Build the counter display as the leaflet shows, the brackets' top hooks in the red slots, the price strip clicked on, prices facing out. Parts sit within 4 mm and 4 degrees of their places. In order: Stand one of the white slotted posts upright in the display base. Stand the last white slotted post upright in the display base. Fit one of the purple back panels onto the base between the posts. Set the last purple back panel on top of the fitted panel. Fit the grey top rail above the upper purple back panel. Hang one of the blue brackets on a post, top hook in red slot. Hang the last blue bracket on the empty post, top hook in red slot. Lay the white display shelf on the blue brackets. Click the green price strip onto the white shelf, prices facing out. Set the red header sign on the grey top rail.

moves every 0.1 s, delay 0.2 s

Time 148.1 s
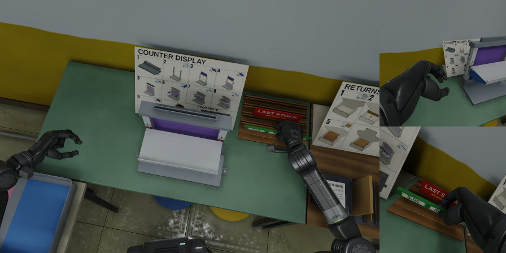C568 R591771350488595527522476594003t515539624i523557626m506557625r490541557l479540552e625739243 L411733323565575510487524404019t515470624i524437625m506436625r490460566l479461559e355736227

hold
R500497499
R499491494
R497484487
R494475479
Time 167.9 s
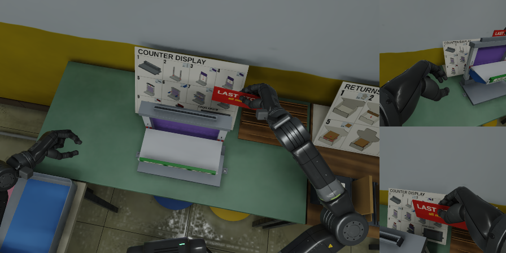C568 R542706356443574536528477593000t518543623i523557627m504554626r488563622l472565609e608714264 L411733323565575510487524404019t515470624i524437625m506436625r490460566l479461559e355737228

R457469485502498500500
R456471485502498500500
R455474485502499499500e471474509
R455478485502499499500
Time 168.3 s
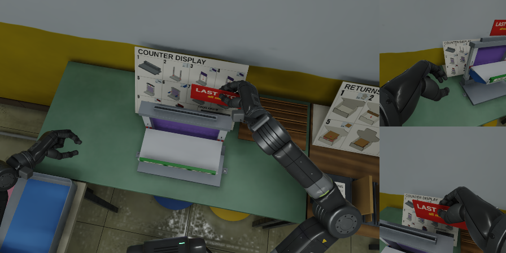C568 R524694351442573536526475593000t518543623i523557627m504554626r488563622l472565609e598705269 L411733323565575510487524404019t515470624i524437625m506436625r490460566l479461559e355737228

R460488486
R468500489501499500500
R480509493
R489513495
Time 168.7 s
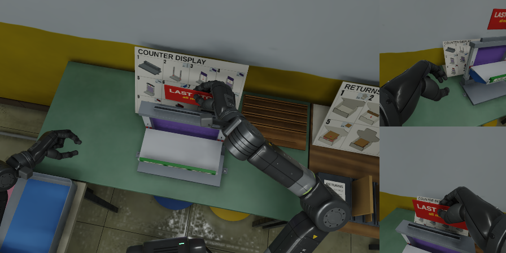C568 R506687345443573537525472593000t518543623i523557627m504554626r488563622l472565609e589697272 L411733323565575510487524404019t515470624i524437625m506436625r490460566l479461559e355737228

R497509497501500501500
hold
hold
hold
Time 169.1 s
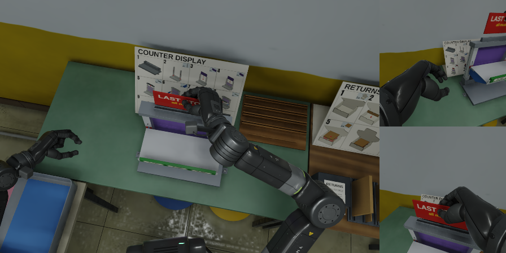C568 R501691344442573537524472593000t518543623i523557627m504554626r488563622l472565609e588698273 L411733323565575510487524404019t515470624i524437625m506436625r490460566l479461559e355737228

hold
hold
R502500499
hold
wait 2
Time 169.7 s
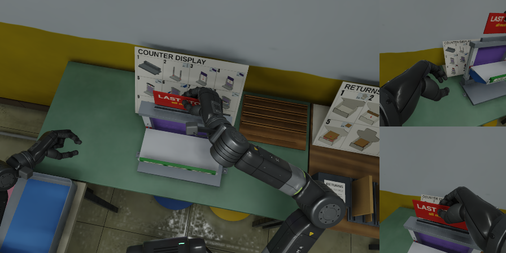C568 R501691344442572538525471593000t518543623i523557627m504554626r488563622l472565609e589699273 L411733323565575510487524404019t515470624i524437625m506436625r490460566l479461559e355737228

R500502497501499498500
R500505495502498498500
R500504496
R501501498501499500500
hold
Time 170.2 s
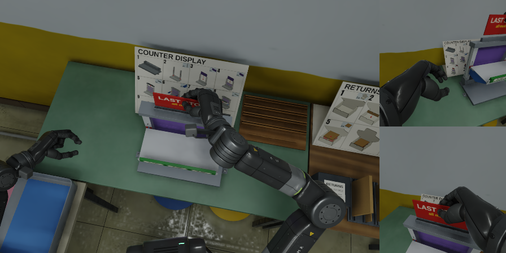C568 R501693343443573538523470593000t518543623i523557627m504554626r488563622l472565609e589699273 L411733323565575510487524404019t515470624i524437625m506436625r490460566l479461559e355737228

hold
R501502499e500499499
R501506499e501500499
R501507499
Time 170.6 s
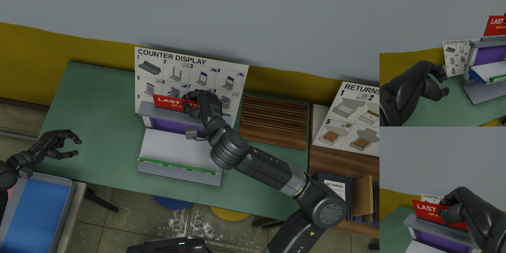C568 R501693343443573538522469592000t518543623i523557627m504554626r488563622l472565609e590699273 L411733323565575510487524404019t515470624i524437625m506436625r490460566l479461559e355737228

R501506499
R501507500
R501508500
R501507499
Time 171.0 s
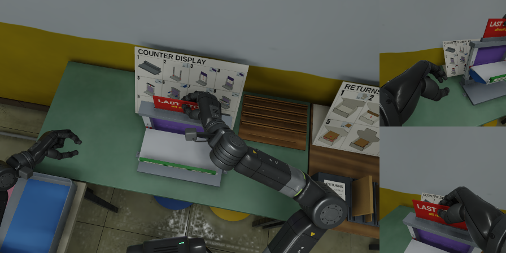C568 R501696343443573538522469592000t518543623i523557627m504554626r488563622l472565609e590700273 L411733323565575510487524404019t515470624i524437625m506436625r490460566l479461559e355737228

R501506499
R501503499
hold
hold
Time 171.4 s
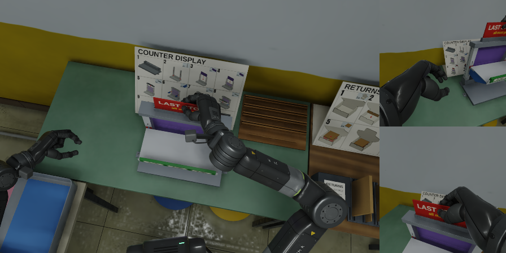C568 R501700344443573538522469592000t518543623i523557627m504554626r488563622l472565609e591702273 L411733323565575510487524404019t515470624i524437625m506436625r490460566l479461559e355737228

Rt501509496i499494498m500500499
Rt500499500i500499500m500499500
Ri500501500m500501500r500501500l500501500
Rt500499500i500501500m500501500r500502500l500502500
Rt500498500i500502500m500502500r500503500l500503500
Rt500497500i500503500m500502500r500504500l500504500
Rt498489501i499508499m500509499r500508500l500508500
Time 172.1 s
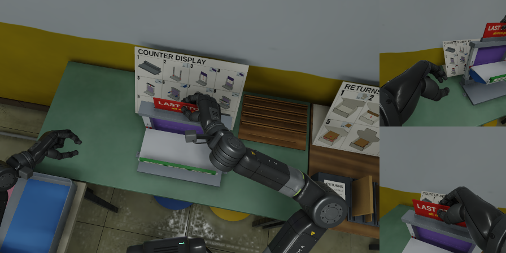C568 R501700344443573538522469593002t518541623i523559627m504556626r488564622l472566609e591702273 L411733323565575510487524404019t515470624i524437625m506436625r490460566l479461559e355737228

Rt498489501i498506499l500506500
Rr500503500l500502500
Rt499497501r500498500l500498500
Ri499499499r500496500l500497500
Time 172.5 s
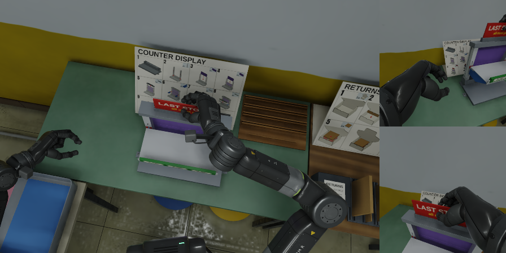C568 R501700344443573538522469593020t516530624i522566626m504565625r488572622l472574609e591702273 L411733323565575510487524404019t515470624i524437625m506436625r490460566l479461559e355737228

Rr500496500l501496500
Rt499500500r500496500l501496500
hold
hold
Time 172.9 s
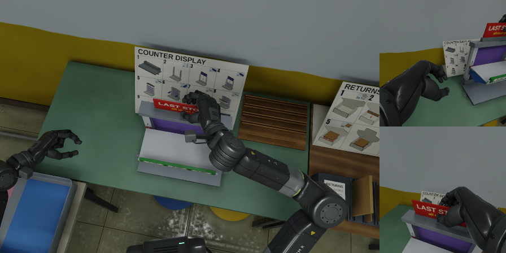C568 R501700344443573538522469593022t516529625i521565625m504566625r488568622l472570609e591702273 L411733323565575510487524404019t515470624i524437625m506436625r490460566l479461559e355737228

R502489499
R502479499
R501469500501501499500
R501465500502502497500e485481497
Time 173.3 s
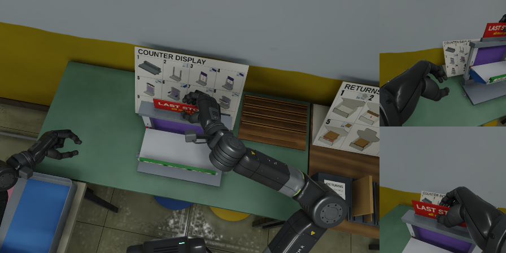C568 R501697344443573538522469593022t515529625i521565625m504566625r488566622l473568609e590700273 L411733323565575510487524404019t515470624i524437625m506436625r490460566l479461559e355737228

R500464498503504492500e481476494
R498470492505505488500e480475492
R494496478506506486500
R492521465507507485500
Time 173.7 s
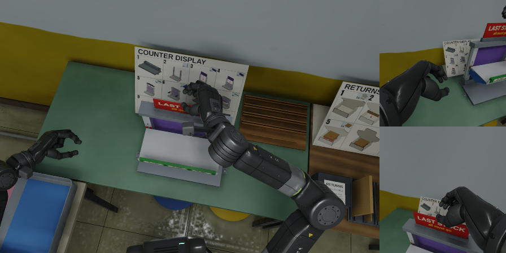C568 R501684344450576542523465591022t515529625i521565625m504566625r488566622l473568609e583692271 L411733323565575510487524404019t515470624i524437625m506436625r490460566l479461559e355737227

R492537460506508485500
R492541459506507485500e491495500
R491543460506507485500e485495504
R490544462505507485500e478491504
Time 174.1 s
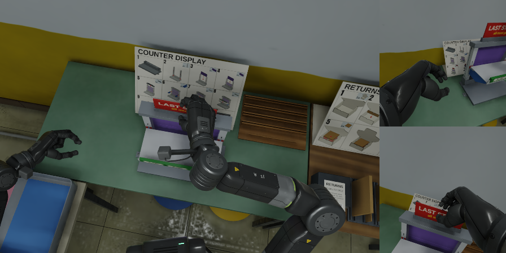C568 R498693331472580553523452585022t515529625i521565625m504566626r488566622l473568609e581687268 L411733323565575510487524404019t515470624i524437625m506436625r490460566l479461559e355737228

R490544463505507485500e470486502
R491546463505507485500e462485501
R491547464505507485500e454483498
R492547465505506486500e448486500
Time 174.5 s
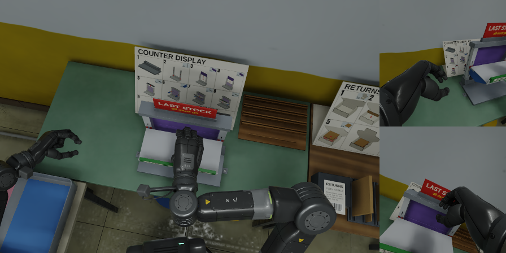C568 R495709318491579561520442579022t515529625i521565625m504566626r488566622l473568609e574684269 L411733323565575510487524404019t515470624i524437625m506436625r490460566l479461559e355736228

R493546468503504491500e450495505
R495546470501502495500e454500505
R496544476e459504506
R498530485e471506505
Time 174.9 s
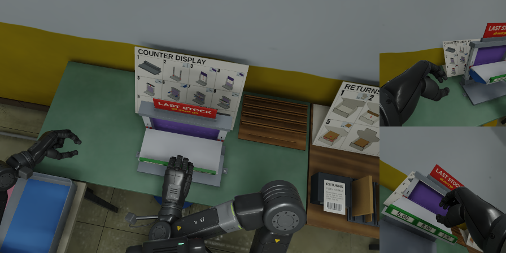C568 R492731302511574566514433573022t515529625i521565625m504566626r488566622l473568609e550679270 L411733323565575510487524404019t515470624i524437625m506436625r490460566l479461559e355737228

R499515493
R501504497
hold
hold
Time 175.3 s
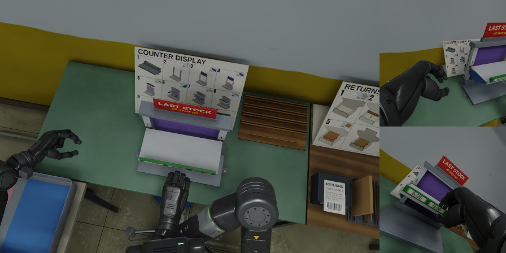C568 R491742297512574566514433573022t515529625i521565625m504566626r488566622l473568609e543681272 L411733323565575510487524404019t515470624i524437625m506436625r490460566l479461559e355737228

R501506504
R502512510
R503515513500501500500
R503511512500501500500
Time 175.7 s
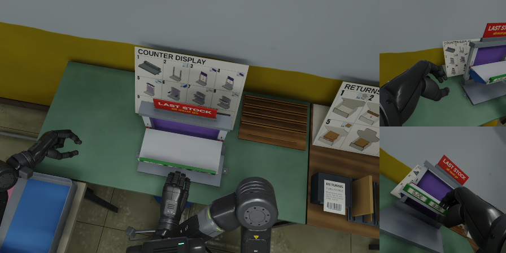C568 R491744298512574566514433573022t515529625i521565625m504566626r488566622l473568609e542682273 L411733323565575510487524404019t515470624i524437625m506436625r490460566l479461559e355737228

R503505509
R503499508
R503496508
R503496508
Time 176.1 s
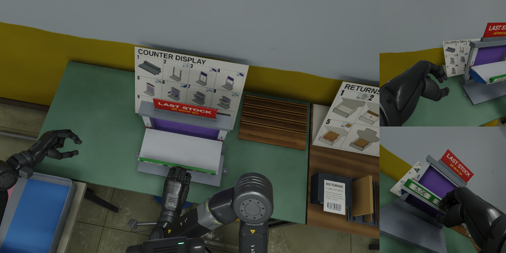C568 R492748303513574566514433573022t515529625i521565625m504565625r488566622l473568609e543684275 L411733323565575510487524404019t515470624i524437625m506436625r490460566l479461559e355737228

R503496509
R503496510m500505502e506497498
Rm500507503
Ri501504501m500508503
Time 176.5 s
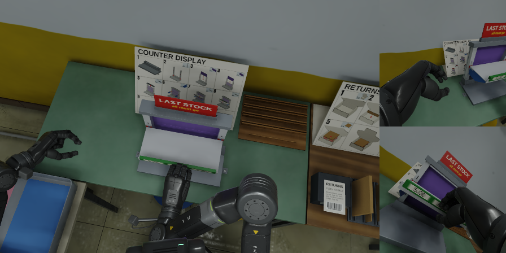C568 R492746306513574566514433573018t515529625i521563625m504561623r488565621l473568609e545684275 L411733323565575510487524404019t515470624i524437625m506436625r490460566l479461559e355737228

R502502502499500500500i501505502m500510504
R501502499i501506502m500511504r499502501
R501502498m500511504
R501501497i500505501m500511503
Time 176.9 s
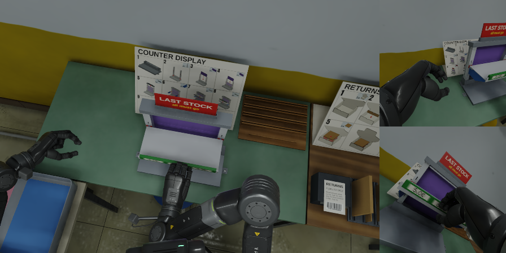C568 R492745306513574566514433573018t515529625i521563625m504561624r488566622l473568609e545683274 L411733323565575510487524404019t515470624i524437625m506436625r490460566l479461559e355736228

R500501497
R500501497m499509502
R500501497i500501500
R501501497i500498500m499506502
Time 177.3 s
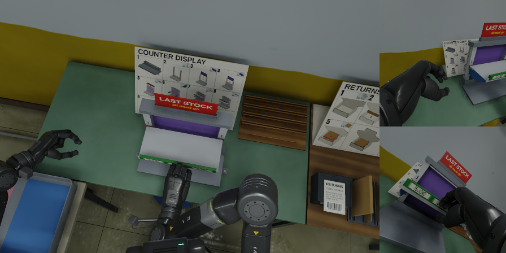C568 R492746305513574566514433573024t515529625i521568626m504567626r487566622l473568609e544684275 L411733323565575510487524404019t515470624i524437625m506436625r490460566l479461559e355736228

R501500497i500497499m500504501
R501500497m500502501
R501500497m500501500
R501500497m500501500
